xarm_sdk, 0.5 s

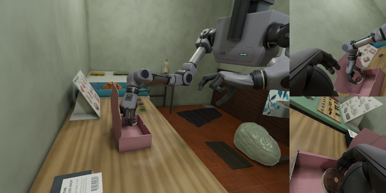R 645 -102 898, 0 -1 -100, 63 77 -1, 49, tips 15 13 124, 23 78 125, 5 76 125, -12 43 56, -28 40 51. L 443 173 1099, 32 -48 -82, -48 67 -57, 72, tips 15 -3 124, 24 -90 125, 5 -90 125, -11 -40 66, -27 -38 59. Base. Camera 935 536 1256, -47 -83 -31, -88 48 6
right.set_servo_cartesian([644.7, -101.6, 897.8, -179.7, 0.2, 140.7])
right.set_gripper_position(430)
right.move_thumb(15.2, 13.4, 124.1)
right.move_index(23.3, 77.7, 125.1)
right.move_middle(5.0, 76.3, 125.2)
right.move_ring(-11.8, 43.1, 55.9)
right.move_little(-27.6, 39.6, 50.7)
left.set_servo_cartesian([443.0, 172.6, 1099.4, -144.9, -0.8, -145.0])
left.set_gripper_position(635)
left.move_thumb(14.9, -3.4, 124.1)
left.move_index(24.5, -90.3, 124.9)
left.move_middle(5.0, -90.0, 125.0)
left.move_ring(-11.3, -40.4, 66.1)
left.move_little(-27.1, -37.8, 59.0)
base.move(0.0, 0.0, 0.0)

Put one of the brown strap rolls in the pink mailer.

right.set_servo_cartesian([644.7, -102.6, 812.5, -179.7, 0.2, 140.2])
right.set_gripper_position(301)
right.move_thumb(17.2, 35.5, 120.1)
right.move_index(22.3, 65.9, 123.3)
right.move_middle(5.0, 64.8, 122.2)
right.move_ring(-11.7, 43.2, 56.0)
right.move_little(-27.4, 39.7, 50.6)
left.set_gripper_position(636)
left.move_thumb(15.1, -3.0, 124.2)
left.move_index(24.7, -90.7, 124.9)
left.move_middle(5.0, -90.1, 125.0)
left.move_ring(-11.2, -40.4, 66.8)
left.move_little(-27.4, -37.8, 58.8)
